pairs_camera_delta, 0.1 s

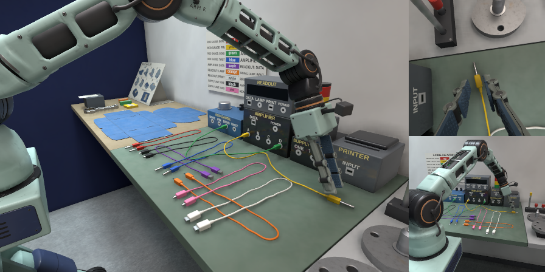R 302 109 564, 30 95 4, -74 25 -63, 28. Base. Camera 355, -3 -94 -35

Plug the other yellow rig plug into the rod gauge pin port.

position x=+0 y=+16 z=+5 rotation rx=+0.0 ry=+0.1 rz=+0.0 | base forward=+0 left=+0 turn_left=+0.0
